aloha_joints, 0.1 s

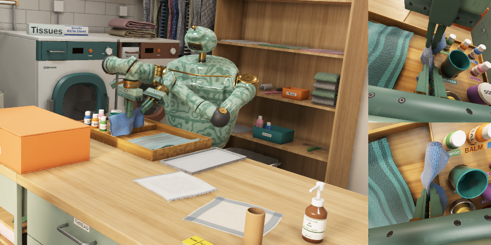R joints 116 30 -94 80 -121 121 -147, 581 -187 109, -3 -5 -100, -42 -91 6, 5. L joints 79 -7 -69 107 58 -120 106, 501 -156 118, 74 -36 -57, -39 -92 6, 6. Torso joints 226. Base. Camera 2406 607 545, -93 -28 -22, -30 95 8
[1.380, -0.127, -1.210, 1.859, 1.007, -2.100, 1.854, 0.05, 2.033, 0.532, -1.642, 1.391, -2.118, 2.112, -2.571, 0.04, 0.226, 0.000, 0.000, 0.000]

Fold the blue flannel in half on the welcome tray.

[1.333, -0.067, -1.211, 1.934, 0.985, -2.071, 1.871, 0.06, 2.025, 0.482, -1.671, 1.389, -2.137, 2.120, -2.545, 0.04, 0.226, 0.000, 0.000, 0.000]
